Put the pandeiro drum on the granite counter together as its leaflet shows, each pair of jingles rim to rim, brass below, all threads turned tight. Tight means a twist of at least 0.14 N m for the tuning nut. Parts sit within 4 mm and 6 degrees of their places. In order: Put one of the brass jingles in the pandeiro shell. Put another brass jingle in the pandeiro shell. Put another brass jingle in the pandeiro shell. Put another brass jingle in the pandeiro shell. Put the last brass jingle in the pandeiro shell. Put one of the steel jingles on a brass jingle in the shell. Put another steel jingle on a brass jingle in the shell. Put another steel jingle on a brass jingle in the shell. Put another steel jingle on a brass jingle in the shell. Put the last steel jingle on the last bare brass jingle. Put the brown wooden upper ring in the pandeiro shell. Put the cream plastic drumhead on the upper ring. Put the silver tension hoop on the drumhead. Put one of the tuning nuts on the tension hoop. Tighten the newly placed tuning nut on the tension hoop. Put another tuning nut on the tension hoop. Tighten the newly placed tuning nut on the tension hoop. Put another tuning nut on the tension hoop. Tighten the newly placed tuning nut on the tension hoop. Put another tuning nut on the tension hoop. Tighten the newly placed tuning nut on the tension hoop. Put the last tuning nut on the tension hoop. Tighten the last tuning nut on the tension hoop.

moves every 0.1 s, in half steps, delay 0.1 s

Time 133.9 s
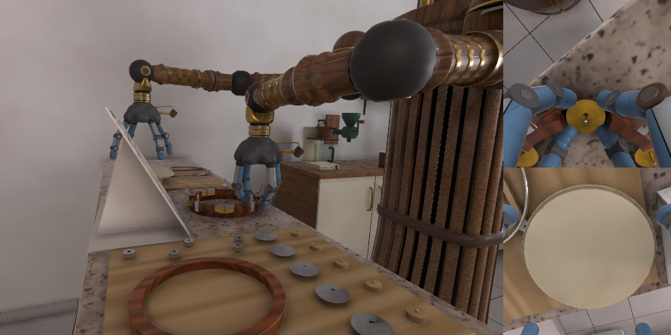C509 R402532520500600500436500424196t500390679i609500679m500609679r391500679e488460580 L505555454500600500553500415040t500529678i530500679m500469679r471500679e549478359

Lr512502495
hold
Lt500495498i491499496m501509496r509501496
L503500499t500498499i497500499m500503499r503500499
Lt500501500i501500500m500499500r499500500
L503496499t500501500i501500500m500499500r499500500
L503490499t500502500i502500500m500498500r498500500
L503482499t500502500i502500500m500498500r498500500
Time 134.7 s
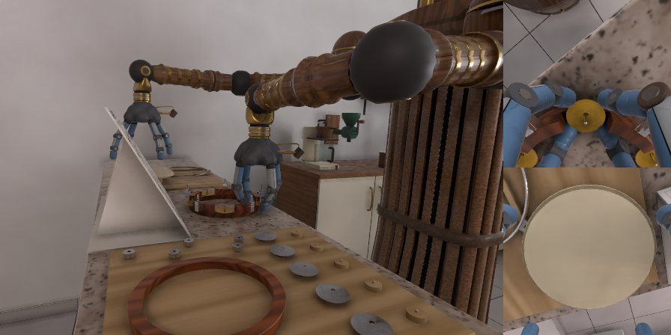C509 R402532520500600500436500424196t500390679i609500679m500609679r391500679e488460580 L505556454500600500553500415044t500531679i532500679m499467679r470500679e549478359

L503472499500498500500t500506500i506500500m500494500r493500500
L503458497500494500500t500511500i511500500m500489500r488500500
L503448493500490500500t500513500i512500500m500488500r486500500
L504450465500488500500m500492500e516472474
L506458435500488500500r495500500e533474453
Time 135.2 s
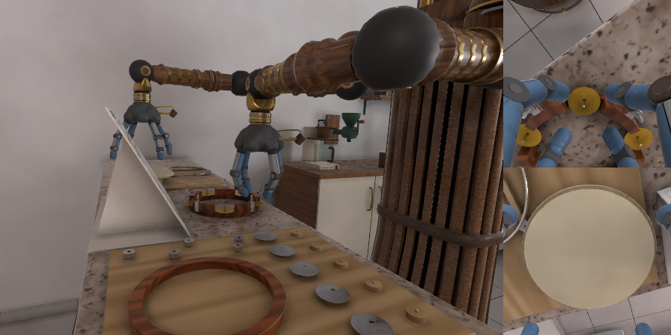C509 R402532520500600500436500423196t500390679i609500679m500609679r391500679e488460580 L505545452500600500558500418067t500543679i543500679m500456679r457500679e549474358

L508472416500488500500e547488442
L507484409500488500500e551494444
L508490407500488500500e554496445
L508496407500488500500e559496445
L508506407500488500500
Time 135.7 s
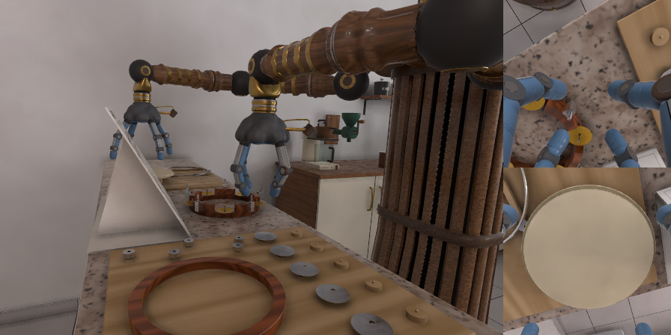C509 R402531520500600500436500423196t500390679i609500679m500609679r391500679e488461580 L506540428499600500567501426072t500546679i546500679m500455679r454500679e562470342

L509514410498488499500
L508520412498488499500
L508524416500488500500e551512468
L507522429500488500500e544510473
L507518444500488500500e531508483
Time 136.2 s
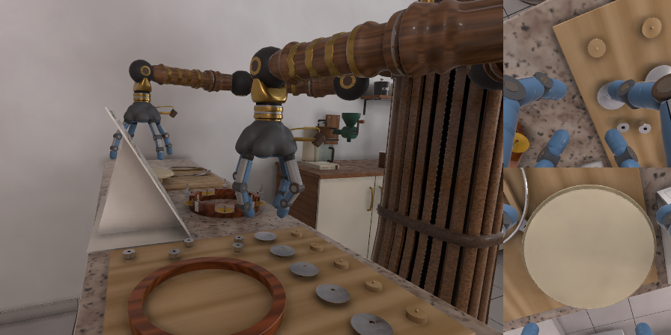C509 R402532520500600500436500423196t500390679i609500679m500609679r391500679e488461580 L508545404500600500575500434072t500546679i546500679m499455679r454500679e579472329

L505512463498488499500
L504506476498490499500
L503502488
L502500496
L503500499
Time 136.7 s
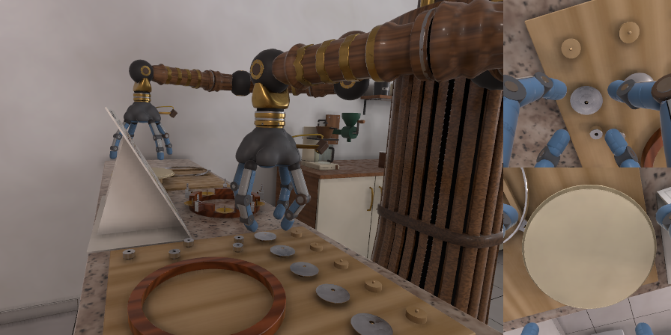C509 R402532520500600500436500424196t500390679i609500679m500609679r391500679e488461580 L508547396500600500580500440072t500546679i546500679m500455679r454500679e586473326

hold
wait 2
L502510501t500495500i494500500m500505500r506500500
L503522503
L504528502t500495500m500505500r506500500
L503526499t500495500i494500500m500505500r506500500
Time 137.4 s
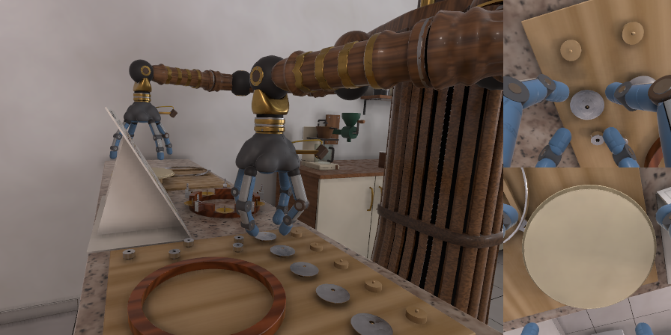C509 R402532520500600500436500423196t500390679i609500679m500609679r391500679e488461580 L508551397501600500580499440064t500541679i541500679m500458679r459500679e585475326

L503520499t500495500i494500500m500505500r506500500
L502514501t500495500i494500500m500505500r506500500
L503508499t500495500i494500500m500505500r506500500
L503504499t500495500i494500500m500505500r506500500
Lt500495500i494500500m500505500r506500500
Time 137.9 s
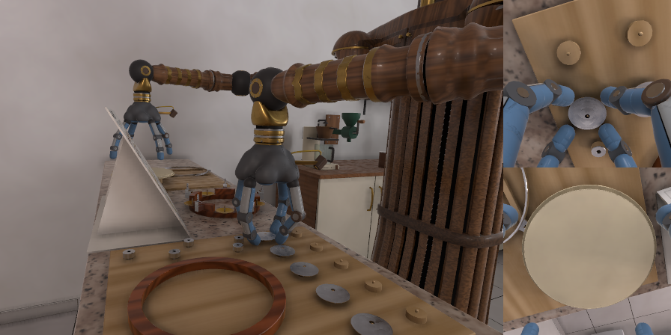C509 R402532520500600500436500424196t500390679i609500679m500609679r391500679e488461580 L508555397500600500580500440050t500534679i533500679m500465679r467500679e586478327

Lt500495500i494500500m500506500r507500499
Lt500495500i497500500m500506500r508500499
Lt500500499i499500499m500501500r508500499
L504496500t500497498i494500497m501505497r506500497
L504488502502502501500t500493497i489500495m500509495r510500495
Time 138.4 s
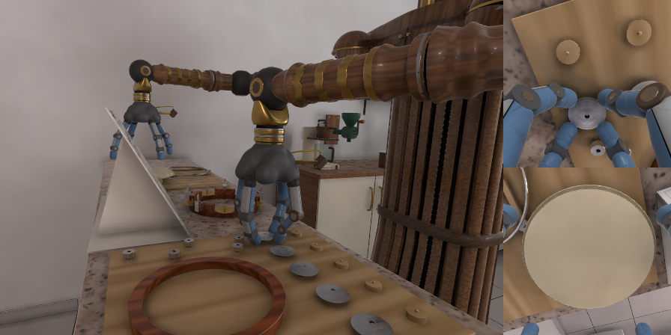C509 R402532520500600500436500423196t500390679i609500679m500609679r391500679e488461580 L508555396500600499580500440043t500531679i530500680m500469680r470500681e586478327

L498472504502514501500t500490496i484500493m500514494r513500493
L492462509500526500500m499512495e479474508
L477462527500532500500m500512495e458472521
L463464545500534500500i486501494e443476532
L455468554500536500500r513499494e434482541
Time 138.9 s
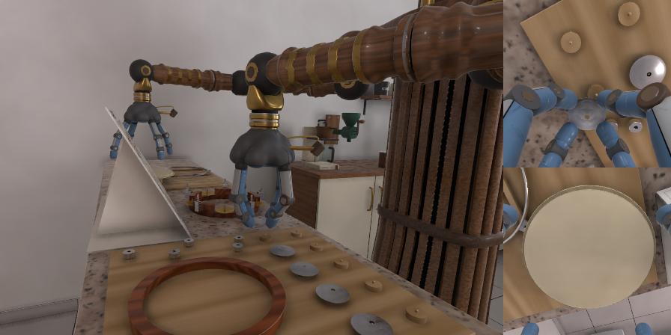C509 R402531520500600500436500424196t500390679i609500679m500609679r391500679e488460580 L504547401500600500566500425040t500529679i529500679m500470679r471500679e582473328

L449472556500536500500e432484547
L450472559500534500500e432486551
L450474561500534500500e436490553
L450480561501534503500e439490554
L448486560501534503500e439496561
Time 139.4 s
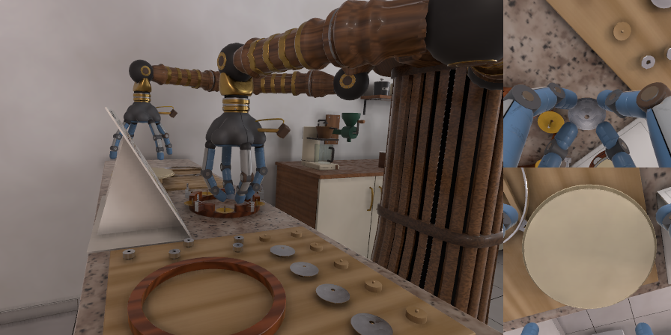C509 R402532520500600500436500424196t500390679i609500679m500609679r391500679e488461580 L490540418501600500537499407040t500529679i529500679m500470679r471500679e564468341

L446492559499534502500e442500562
L447498562501534503500e443500567
L447502562501534503500e446502568
L447502562501536503500e450504570
L448500560501536503500e450502574
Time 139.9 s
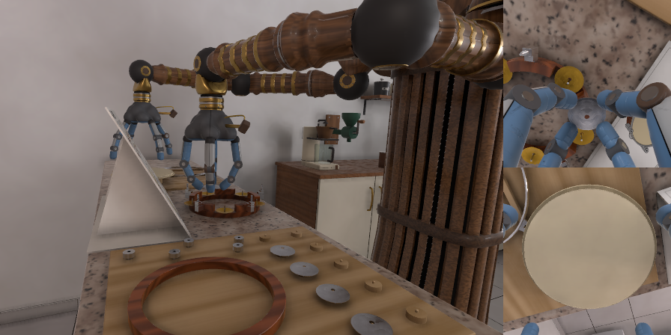C509 R402532520500600500436500424196t500390679i609500679m500609679r391500679e488460580 L474539435501600500504500400040t500529679i529500679m500470679r471500679e548467359

L451500557499534502500e458502571
L460500548499534502500e466504564
L469500537501534503500e473500552
L478500525501528503500
L487498516501522503500
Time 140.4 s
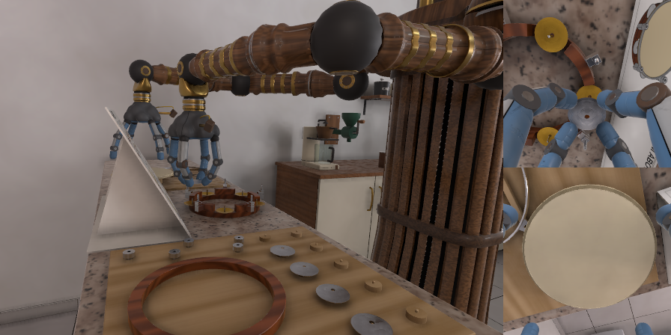C509 R402532520500600500436500424196t500390679i609500679m500609679r391500679e488460580 L461539449501600500471500404040t500529679i529500679m500470679r471500679e537466376

L497498507501514503500i486502494m499512495r512498495
L502500501
hold
hold
L504512495
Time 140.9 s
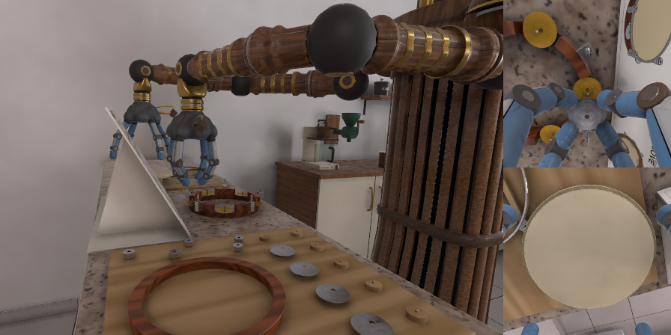C509 R402532520500600500436500423196t500390679i609500679m500609679r391500679e488460580 L460540451500600500463500407040t500529679i529500679m500470679r471500679e536466379

L503526493
L502536494
L502540496
L503534499
L503524499e496508509
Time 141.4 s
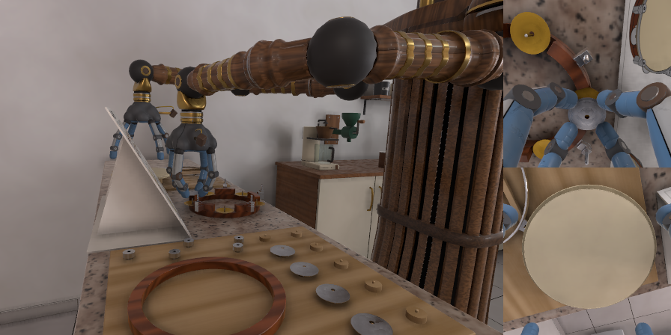C509 R402532520500600500436500424196t500390679i609500679m500609679r391500679e488460580 L460549450500600500463500407040t500529679i529500679m500470679r471500679e537471378

L504518500e496506509
L503512499
L503510499
L503510499
L503508499
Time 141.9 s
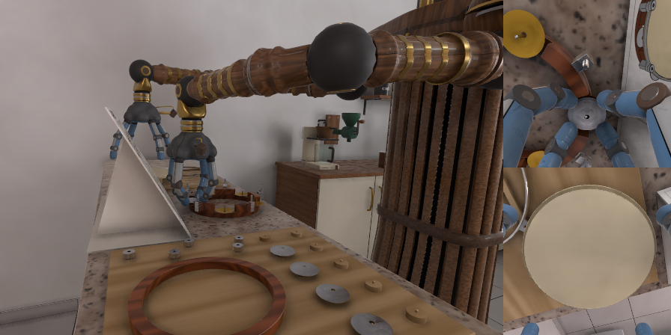C509 R402532520500600500436500424196t500390679i609500679m500609679r391500679e488460580 L460553450500600500463500407040t500529679i529500679m500470679r471500679e537473379

L504506500
hold
hold
hold
L503500499t500496498i493501497m500506497r506500497
Lt500501500i499500500m500501500r501500500
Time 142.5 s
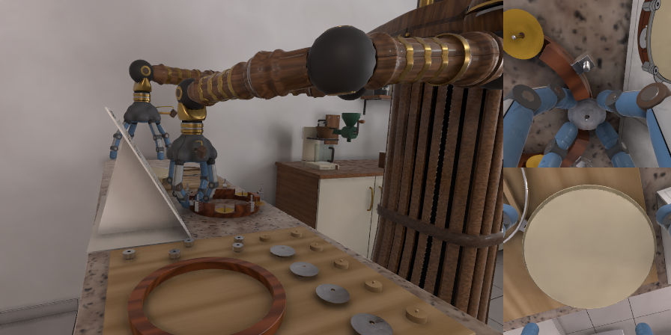C509 R402532520500600500436500424196t500390679i609500679m500609679r391500679e488460580 L460554450500600500463500407040t500529679i529500679m500470679r471500679e537474379

L503498499i501500500m500499500r499500500
L503492499t500502500i502500500m500498500r498500500
L503480499t500502500i502500500m500498500r498500500
L503468499t500503500i502500500m500497500r497500500
L507454494t500508500i508500500m500492500r492500500
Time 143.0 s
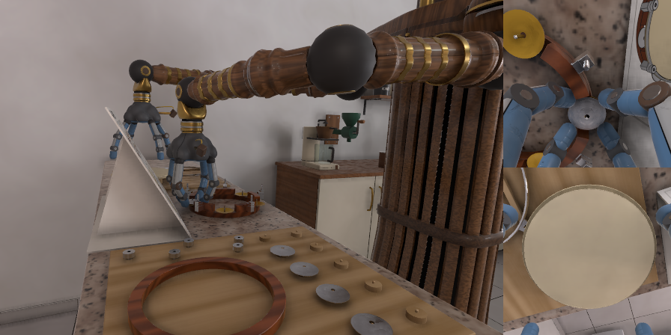C509 R401532520500600500436500424196t500390679i609500679m500609679r391500679e488460580 L460553450500600500463500407045t500532679i532500680m500468679r468500680e537474379

L513444486t500512500i513500499m500487500r487500499e503472488
L533454460t500511500i513500499r488500499e518474460
L552468435e537488431
L563482420i504500500e544498423
L566488418e552496420
